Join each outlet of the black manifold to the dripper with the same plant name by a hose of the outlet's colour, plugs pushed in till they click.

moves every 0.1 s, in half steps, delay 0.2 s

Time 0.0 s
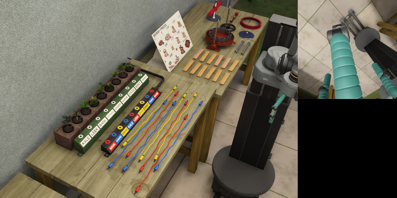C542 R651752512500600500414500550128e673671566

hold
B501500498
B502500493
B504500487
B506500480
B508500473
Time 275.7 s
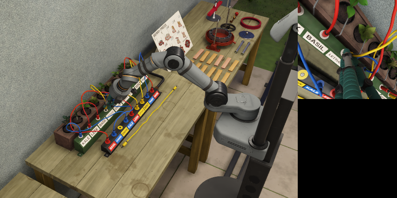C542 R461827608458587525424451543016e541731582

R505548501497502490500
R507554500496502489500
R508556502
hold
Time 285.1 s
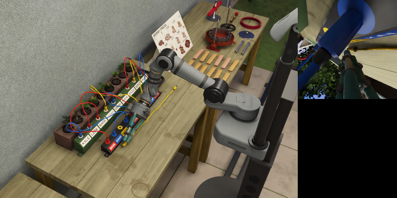C542 R486848564456555429529583547009e535752608

R505506497
R509506492502496499500
R516506488502490499500
R523506484502488499500
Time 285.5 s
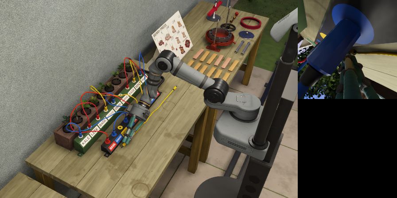C542 R486849563456555429529584546009e535752608

R525508483501488497500
R518508487499490498526
R513508499494494501500
R510506513490498503500
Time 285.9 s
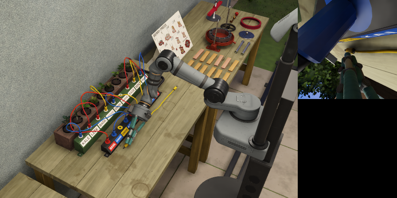C542 R490849561461555426525584549008e535752608

R506504515492500502500
hold
hold
hold
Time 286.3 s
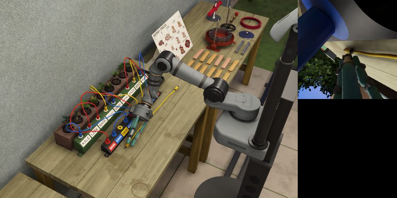C542 R492849562461550422523587544032e535756612

hold
hold
hold
hold
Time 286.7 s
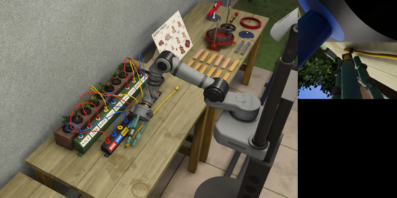C542 R492849563461550423523587544031e535756612

hold
hold
hold
hold
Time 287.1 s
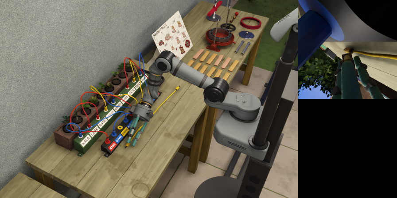C542 R492849563461550423523587544031e535756612

hold
hold
hold
hold
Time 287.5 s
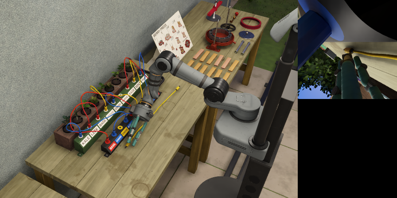C542 R492849563461550423523587544031e535756612

hold
hold
hold
hold
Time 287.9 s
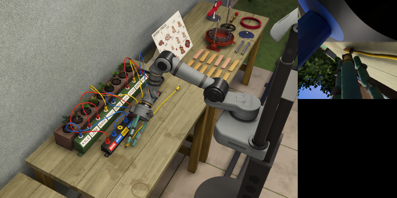C542 R492849563461550423523587544031e535756612

hold
R503496505500500500493
R507492512500500500490
R511488524
